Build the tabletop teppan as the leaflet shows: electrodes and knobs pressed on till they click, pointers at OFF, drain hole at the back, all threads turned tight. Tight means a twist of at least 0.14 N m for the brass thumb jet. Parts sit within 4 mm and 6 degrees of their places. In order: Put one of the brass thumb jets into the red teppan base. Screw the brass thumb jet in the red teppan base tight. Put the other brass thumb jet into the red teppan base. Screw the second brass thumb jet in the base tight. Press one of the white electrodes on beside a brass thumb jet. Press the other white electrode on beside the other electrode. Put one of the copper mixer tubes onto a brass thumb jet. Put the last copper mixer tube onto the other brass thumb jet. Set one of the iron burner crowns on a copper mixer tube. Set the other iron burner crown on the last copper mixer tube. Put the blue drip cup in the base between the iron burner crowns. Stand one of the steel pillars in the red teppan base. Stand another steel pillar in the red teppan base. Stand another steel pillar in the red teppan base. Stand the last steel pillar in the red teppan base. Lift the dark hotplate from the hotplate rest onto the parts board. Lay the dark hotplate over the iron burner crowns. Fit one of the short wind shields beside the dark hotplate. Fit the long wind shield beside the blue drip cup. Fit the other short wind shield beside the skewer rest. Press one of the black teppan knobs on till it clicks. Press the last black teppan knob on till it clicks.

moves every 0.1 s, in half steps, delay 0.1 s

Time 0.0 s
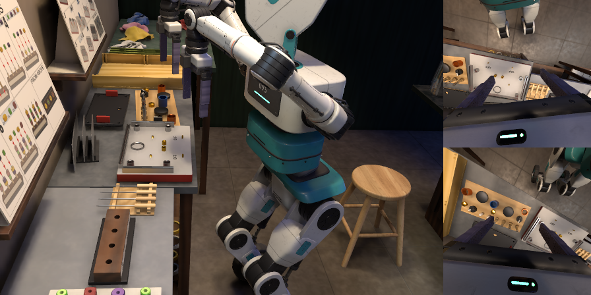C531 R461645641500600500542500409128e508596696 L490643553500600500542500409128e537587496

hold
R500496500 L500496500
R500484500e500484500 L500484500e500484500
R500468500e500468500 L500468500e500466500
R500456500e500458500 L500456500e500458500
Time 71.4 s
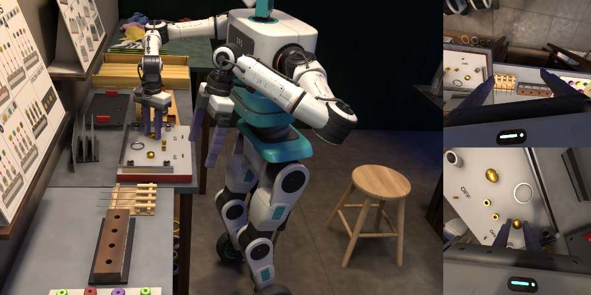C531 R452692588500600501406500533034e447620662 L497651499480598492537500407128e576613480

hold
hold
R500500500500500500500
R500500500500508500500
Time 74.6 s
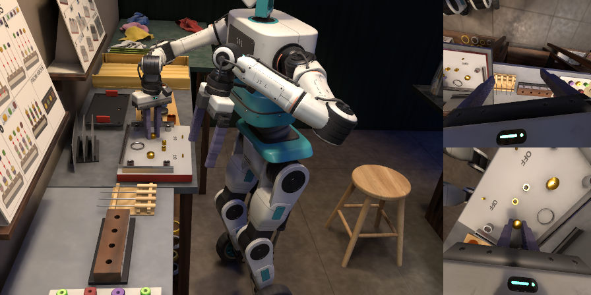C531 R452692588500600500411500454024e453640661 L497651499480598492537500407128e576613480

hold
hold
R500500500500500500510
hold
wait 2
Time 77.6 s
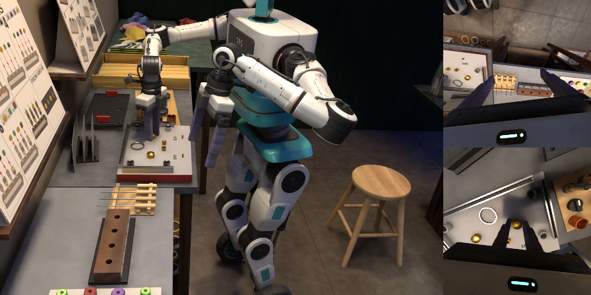C531 R452692588500600500520500598034e447622663 L497651499480598492537500407128e576613480

R500500500500390500500
R500500500500390500500e497484500
R500500500500390500500
R500498500498390501500
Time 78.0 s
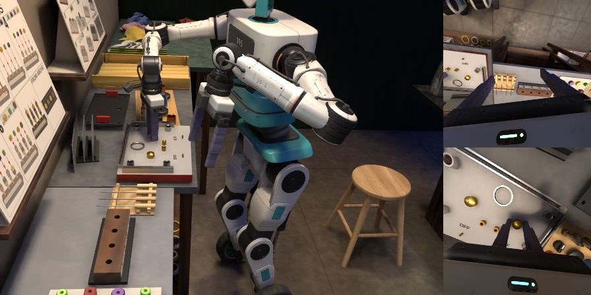C531 R452692588500600500440500580034e447620662 L497651499480598492537500407128e576613480

R500500500498396501466
R498500501500436500500
hold
R500500500500498500500
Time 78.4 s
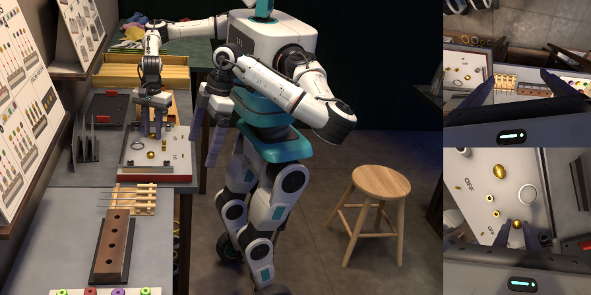C531 R452692588500600500405500532032e447619663 L497651499480598492537500407128e575613480

hold
hold
R500500500500508500500
R500500500500546500500
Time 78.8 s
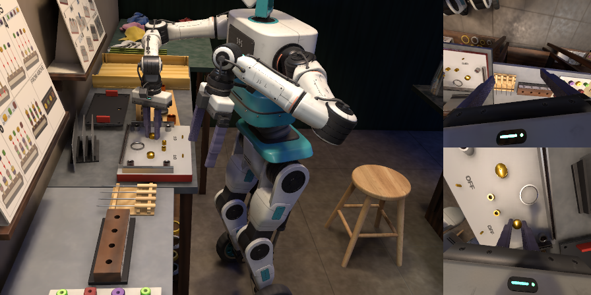C531 R452692588500600500406500534024e447619663 L497651499480598492537500407128e575613480

R500500500500588500500
R500500500500608500500e500500500
R500500500500610500500
R500500500500610500500
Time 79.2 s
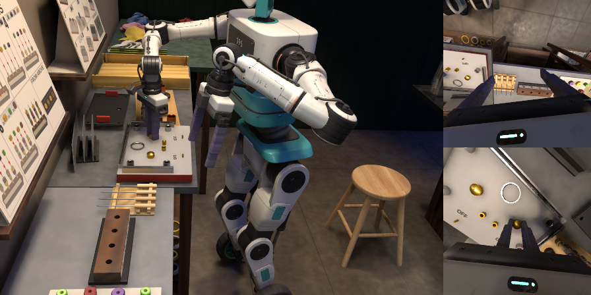C531 R452692588500600500455500589024e447620663 L497651499480598492537500407128e576613480

R498500501500610500500
R498500501500610500500
R498500501500612500500
R498500501499612498500 L498500501
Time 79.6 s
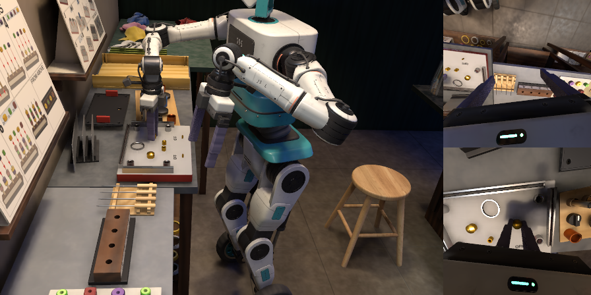C531 R452692588500600500537500593024e447624663 L497651499480598492537500407128e576613480

R498500501499610498500e501504504
R498500504500610500500
R498500504502612499500
R498500504502612499500
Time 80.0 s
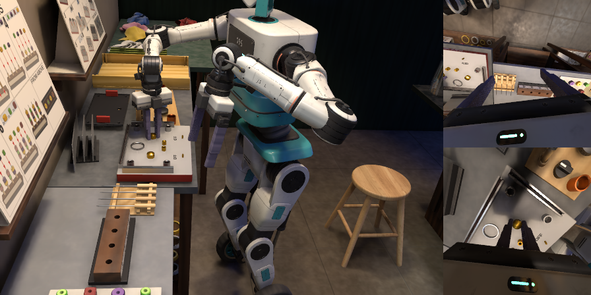C531 R452692588500600500594500533024e448626663 L497651499480598492537500407128e575613480

R500500503500610500500
R500500503502610499500
R501500504500610497500
R500500503499610498500e503510500
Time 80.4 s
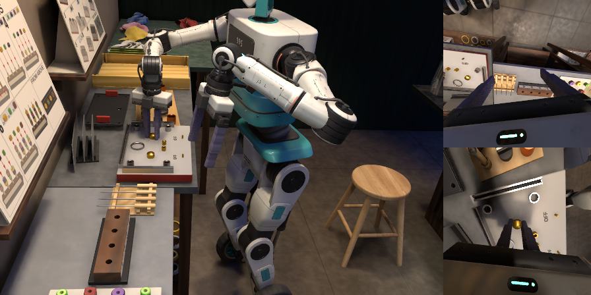C531 R452692588499600499587500451024e449630663 L497651499480598492537500407128e575613480

R500500503500610497500
R501500502500610497500
R501500502500610497500
R501500502499610498500
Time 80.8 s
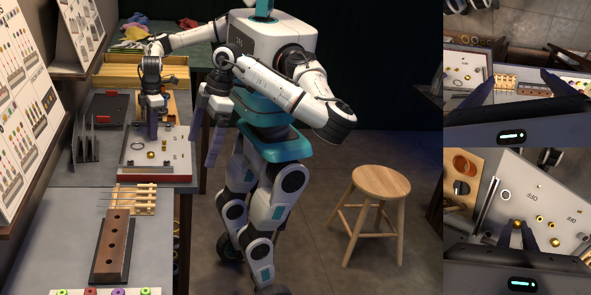C531 R452692588500600500522500402024e450633662 L497651499480598492537500407128e575613480

R501500502499612498500e504514499
R501500502499612498500
R501500502499610498500
R501500502500612500500
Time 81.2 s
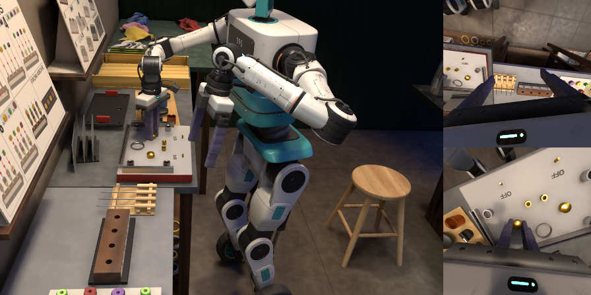C531 R452692588500600500442500419024e451637662 L497651499480598492537500407128e575613480

R500500500500606500500
R500500500500566500500
hold
R500500500500504500500
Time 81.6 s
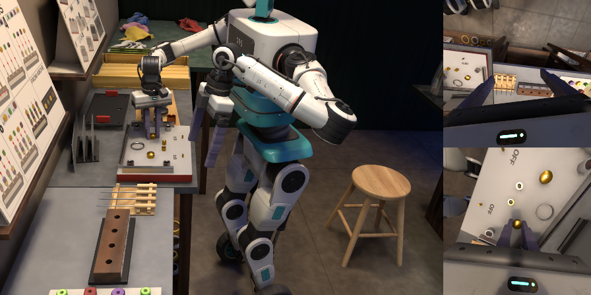C531 R452692588500600500410500457024e453640661 L497651499480598492537500407128e575613480

hold
R500500500500500500511
Re497494503
hold
hold
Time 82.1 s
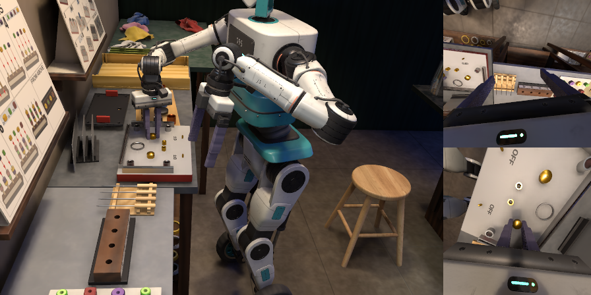C531 R452692588500600500410500457035e452639661 L497651499480598492537500407128e575613480

R502496499
R502472499
R499448506
R490442536501500502500e480448529
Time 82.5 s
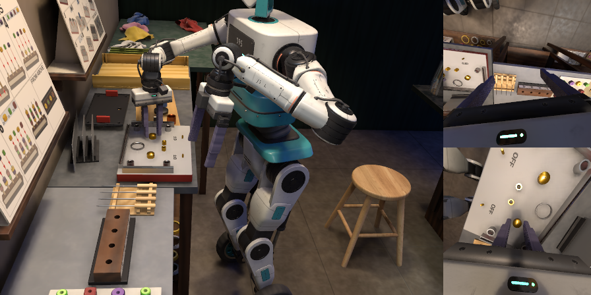C531 R452686588500600500410500457035e451637661 L497651499480598492537500407128e575613480

R483448568504500502487e474430564
R477462590507500502500e481430582 L501500502
R476472601507500502500e493444590
R476478604507502502500
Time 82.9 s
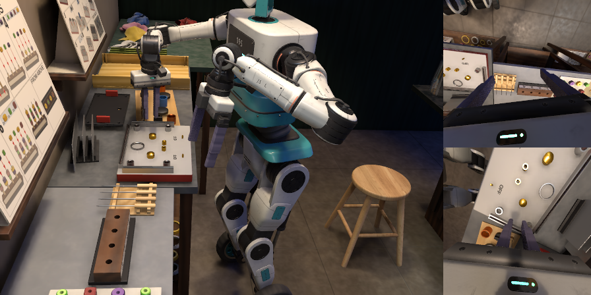C531 R447677607497600504410499457022e448623678 L497651499480598492537500407128e576613480

R476482604507502502500e513470587
R474482605507500502500e520462592
R473482604507500502500e526468587
R473484604508500501500
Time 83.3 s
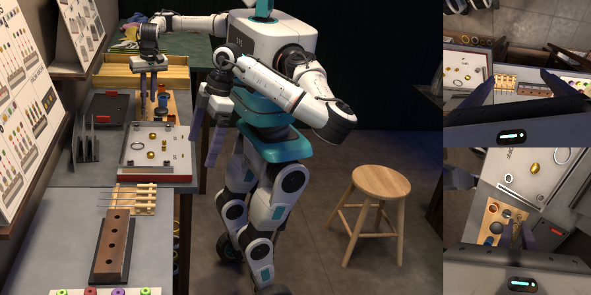C531 R441672633495600509409499458022e452616699 L497651499480598492537500407128e576613480

R474486605508500501500
R474492605507500502500
R473502604508500504500
R475524597508502504500
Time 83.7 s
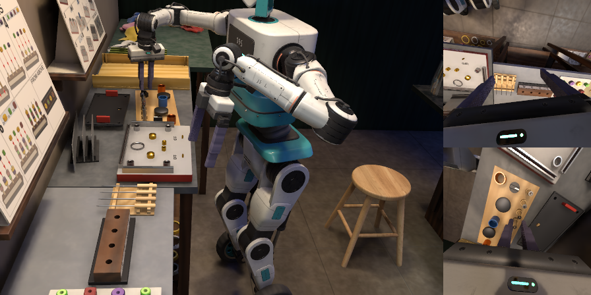C531 R436671653494599513409500458022e462614716 L497651499480598492537500407128e576613480

R476544586
R484552559504500502500
R489550532
R495530509
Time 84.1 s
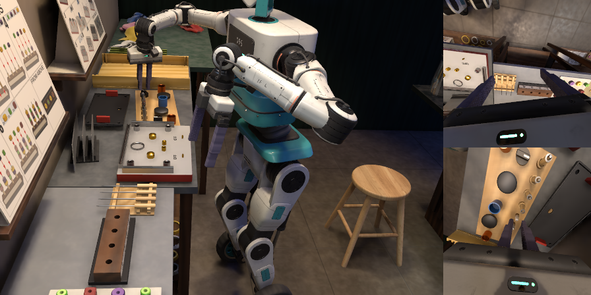C531 R432682667493598516409500458022e469616724 L497651499480598492537500407128e576613480

R498510501
hold
hold
R500514500
R500530503
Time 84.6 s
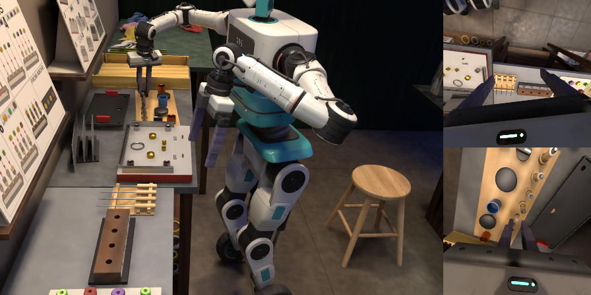C531 R432684668492598516409500458022e470616724 L497651499480598492537500407128e576613480

R498536504499500498500
R497534505
R497532505
R498526504
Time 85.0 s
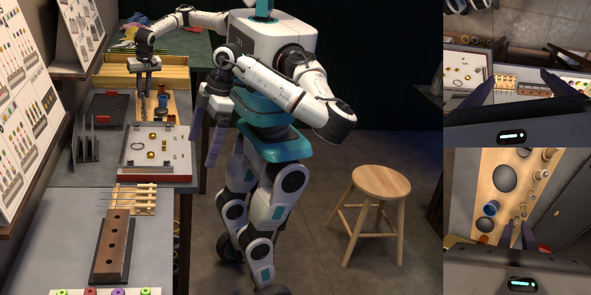C531 R431691669493599516409500458022e470618724 L497651499480598492537500407128e576613480

R501516502
hold
hold
R499498498500500500478
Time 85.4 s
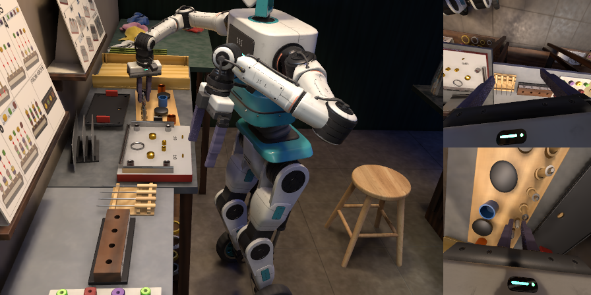C531 R431694669493599516409500458022e470619725 L497651499480598492537500407128e576613480

hold
R500500500
hold
hold
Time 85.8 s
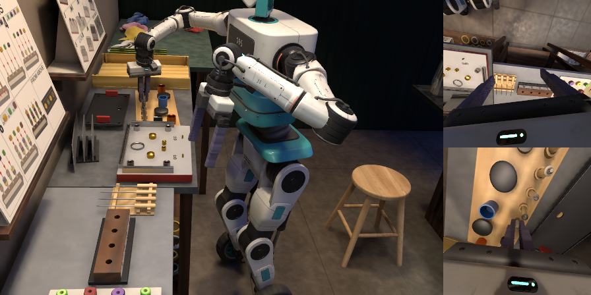C531 R431694669493599516409500458011e470619724 L497651499480598492537500407128e576613480

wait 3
R500480500e500486503
R506458501
R536448494500496500500
R567450482500492500500
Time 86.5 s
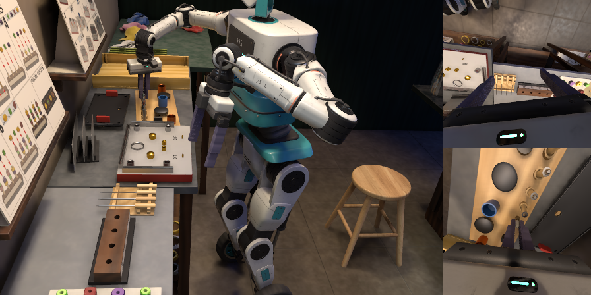C531 R433688669493599515409500458011e471616726 L497651499480598492537500407128e575613480

R575458456500486500500
R563466429502478499500
R550478409502472499500
R535486397500470497500
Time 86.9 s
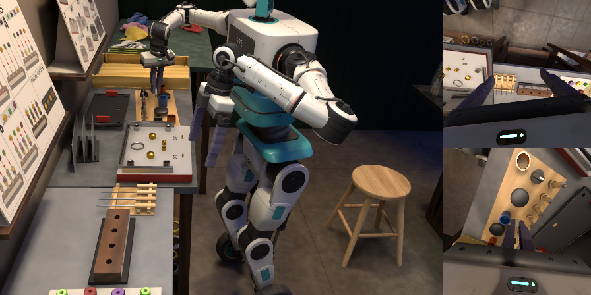C531 R448679657490598515416500446011e464616719 L497651499480598492537500407128e575613480

R527492393499470498500e435508403
R520496391500468500500e441506398
R518498391498468501500e452502395
R519498390497468500500e460482396
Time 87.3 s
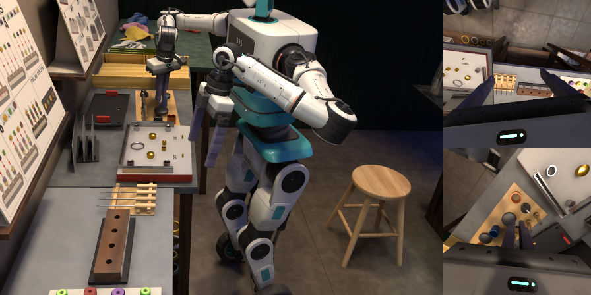C531 R453677633487598513432501427011e451618695 L497651499480598492537500407128e575612480

R518498391499468498500e469480394
R518498391499468498500e480494393
R518498391497468500500e490500395
R518498391498468501500e497496397
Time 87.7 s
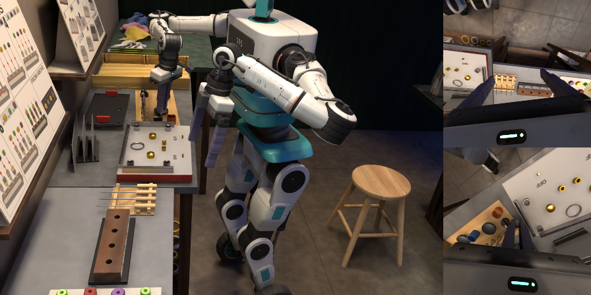C531 R458677608486599509452501413011e446615671 L497651499480598492537500407128e576612480

R518498391498468501500
R518498388497468500500
R518502391497468500500
R517508397497468500500
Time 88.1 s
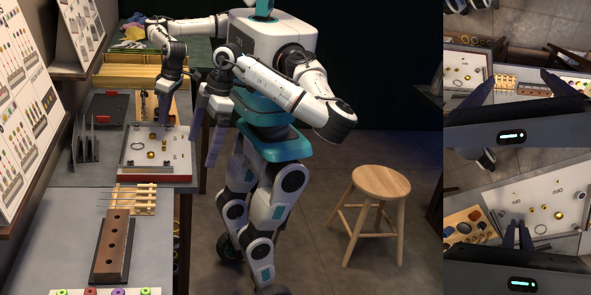C531 R462677584484599505474501403011e449615648 L497651499480598492537500407128e576612480

R513518418498476501500
R509526444498484501500
R503518472
R499506493497498500500
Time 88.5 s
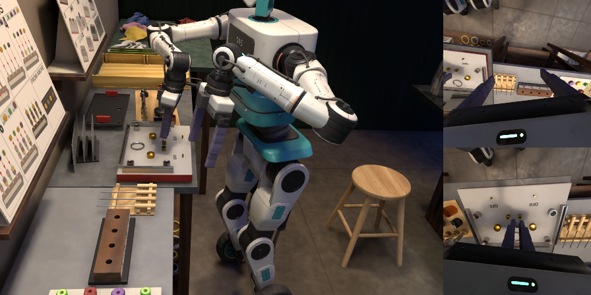C531 R464681568483598503491501400011e453616637 L497651499480598492537500407128e576612480

hold
hold
R500506500
R498514501
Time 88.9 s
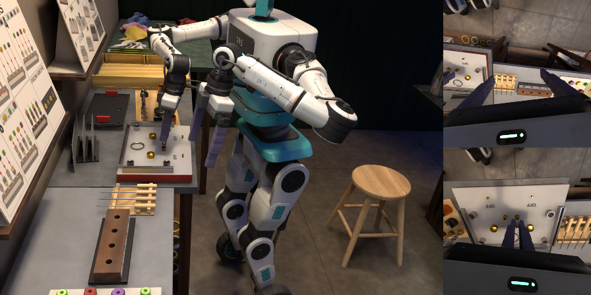C531 R464681568483598501491500400011e453617638 L497651499480598492537500407128e576612480

R498522501500498500500e498502504
R498524501e498502504
R500514500500500500500e500506503
R500506500
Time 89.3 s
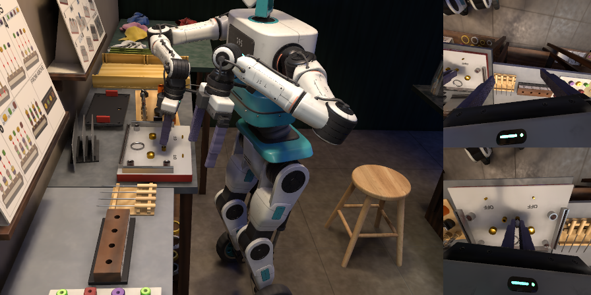C531 R464686568483599501492500400011e453618638 L497651499480598492537500407128e576613480

L500500500
hold
hold
R500508500
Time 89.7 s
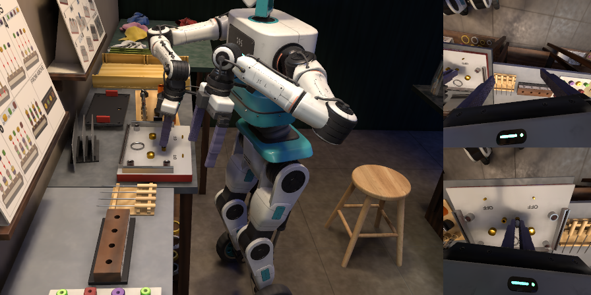C531 R464686568483599501491500400011e453618638 L497651499480598492537500407128e576613480

R500516500
R498518501
R498524501
R498526501
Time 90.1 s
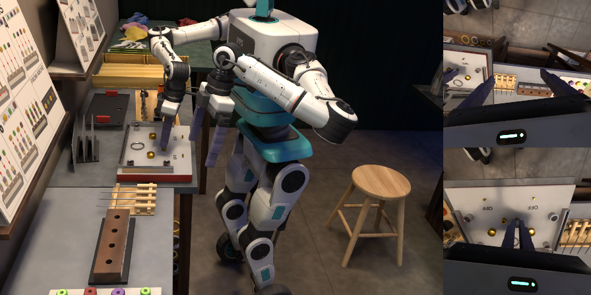C531 R464687568482598501491500400011e453619638 L497651499480598492537500407128e576612480

hold
hold
R498518501
R498510501
R498502501
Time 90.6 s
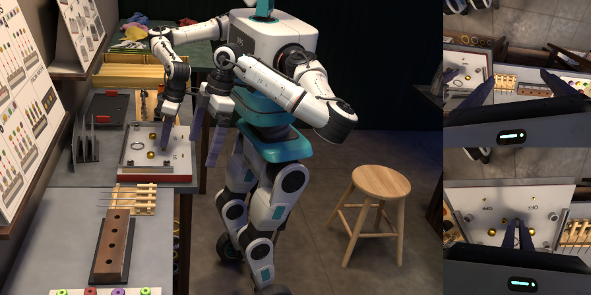C531 R464687568482598501491500400011e453619638 L497651499480598492537500407128e576613480

R500494500
R500492500
R498492501
hold
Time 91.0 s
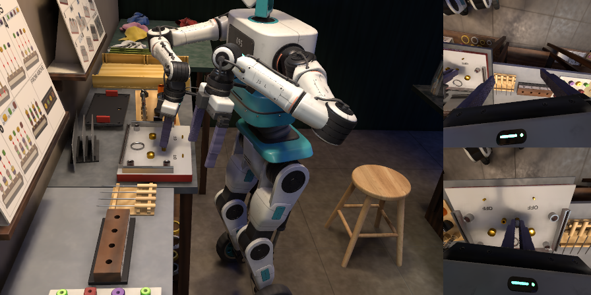C531 R464687568483599501492500400011e453619638 L497651499480598492537500407128e575613480

hold
R500500500
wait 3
R501500502500500500511
hold
hold
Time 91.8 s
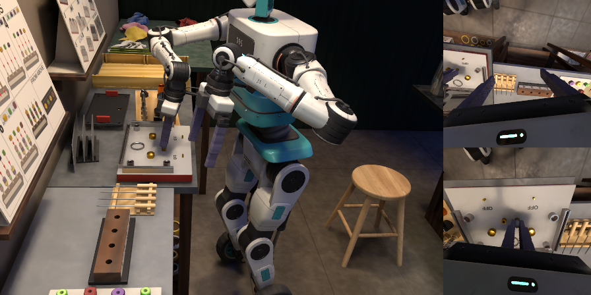C531 R464687568482598501492500400011e453619638 L497651499480598492537500407128e576613480

hold
R500500500
hold
R500492500
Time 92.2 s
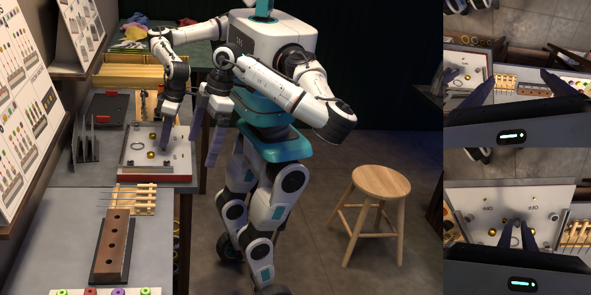C531 R464687568483598502491500400022e453619638 L497651499480598492537500407128e576613480

R500476500
R500462500
R500460500
R495466507500494497500
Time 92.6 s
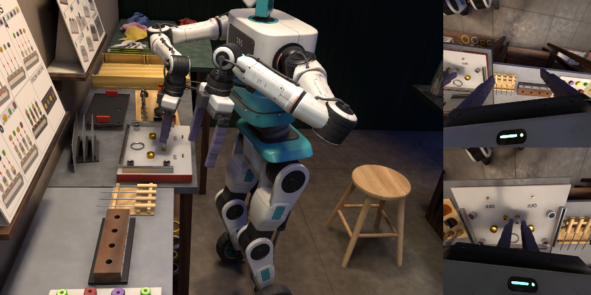C531 R464680568483598501492500400022e452616638 L497651499480598492537500407128e576613480

R486472524502480493500
R474484541502466490512 L498500501
R467502552503454488500
R464520557504448486500
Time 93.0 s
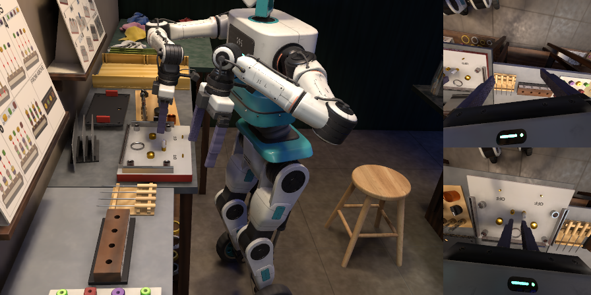C531 R459676576490599499516501401022e449615649 L497651499480598492537500407128e575613480

R465532559503448485500
R470538552503454488500
R479538538504468492500e497514538
R488536520502482496500e499510518
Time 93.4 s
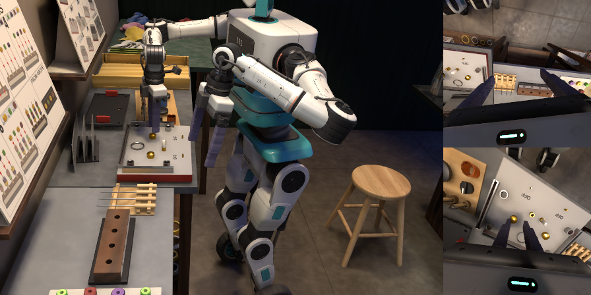C531 R452684587499600500547500412034e447619662 L497651499480598492537500407128e575613480

R495530507
R498528501
R500524500
R502518499500500500466
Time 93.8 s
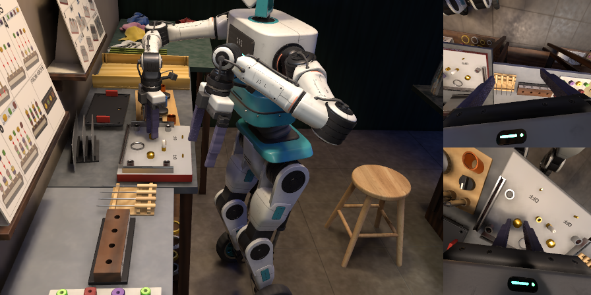C531 R452691588500600500550500414034e447622663 L497651499480598492537500407128e575613480

R500510500
hold
hold
hold
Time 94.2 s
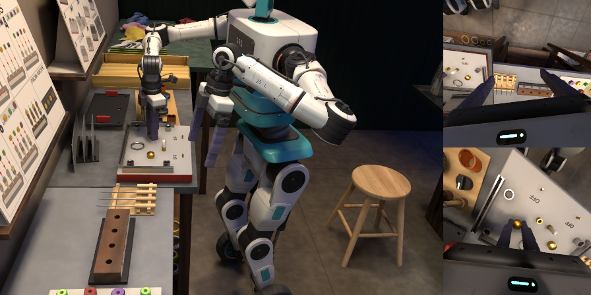C531 R452692588500600500550500414024e447622663 L497651499480598492537500407128e575613480

hold
R500500500500518500500
R500500500500560500500
R500500500502594499500e502506499
R500500500500608497500
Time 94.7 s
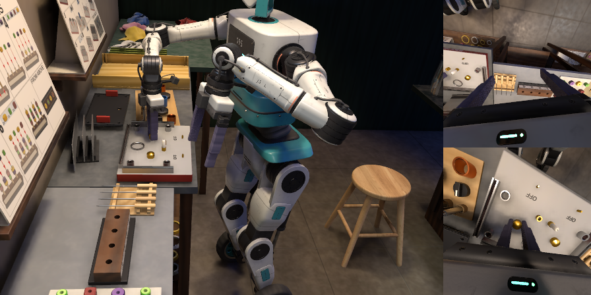C531 R452692588500600500523500403025e447623662 L497651499480598492537500407128e575613480

R497500500499612498500
R500500500500610500500
R500500500500610500500e501508502
R500500500500610500500
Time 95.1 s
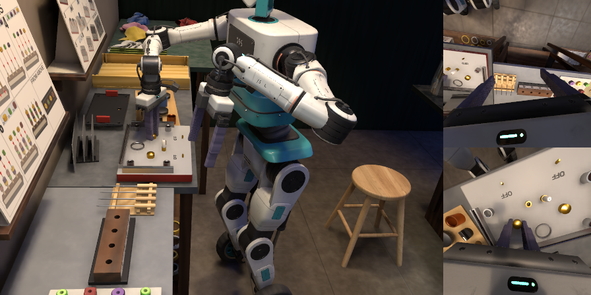C531 R452692588500600500444500417025e448626663 L497651499480598492537500407128e575613480

R500500500500594500500
R502500499500550500500
R500500500500514500500
hold
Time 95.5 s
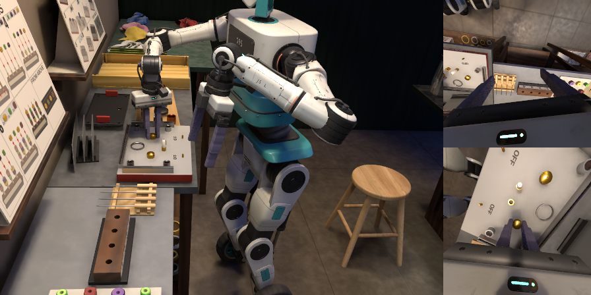C531 R452692588500600500410500457024e448628663 L497651499480598492537500407128e575613480

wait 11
R500500500500500500510
hold
hold
hold
hold
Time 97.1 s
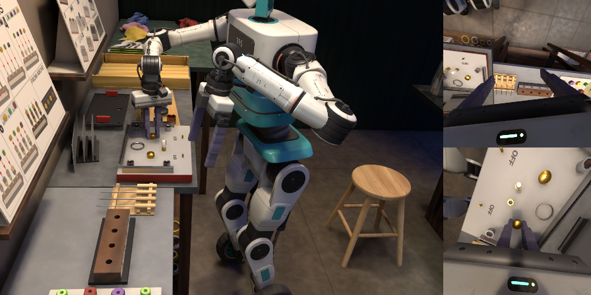C531 R452692588500600500410500457034e448628663 L497651499480598492537500407128e575613480

hold
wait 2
R500472500
R498446504
R492444532501502502500
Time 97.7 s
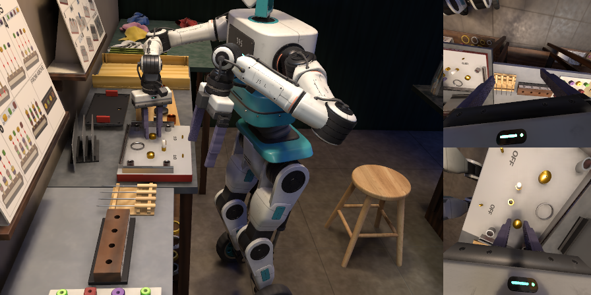C531 R452687588500600500410500457034e448625663 L497651499480598492537500407128e575613480

R486456565505504503488e493472549
R479470586508506501500e496472565
R477482596508506501500
R476488598510506502500
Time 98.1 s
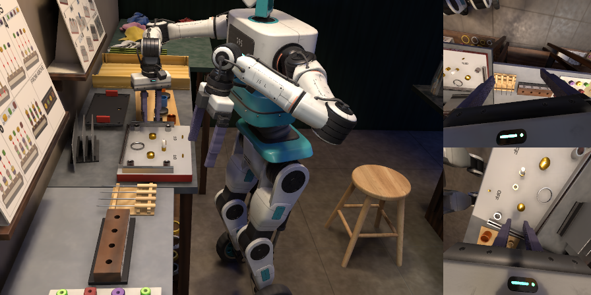C531 R448679603499600504408500461030e447620677 L497651499480598492537500407128e575613480

R475492600510506502500
R475492600510506502500
R476492598510506502500
R476492598510506502500
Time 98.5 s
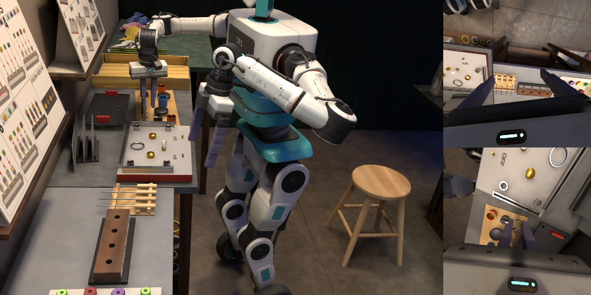C531 R443677625497599510406500465022e451618695 L497651499480598492537500407128e575613480

R476494598510506502500
R476494598510506502500
R476494598510506502500e537484568
R476498598510504502500e540482566
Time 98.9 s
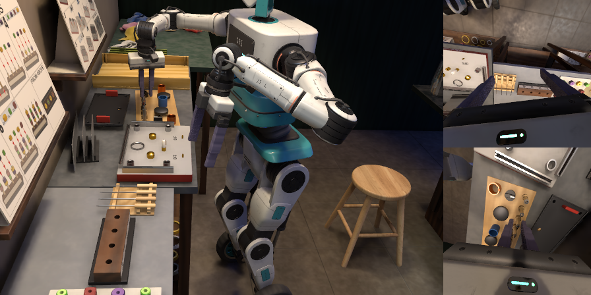C531 R437675650495598517405501470022e458615711 L497651499480598492537500407128e575613480

R475502597510504502500
R474512595508506504500
R477524590508506504500
R484534567
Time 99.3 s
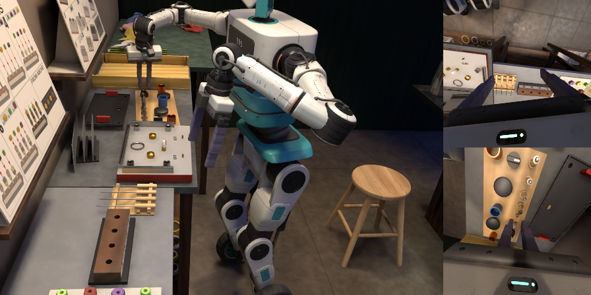C531 R432677669494597523404500473022e468614723 L497651499480598492537500407128e575613480

R490536539504502502500
R495522517
hold
hold
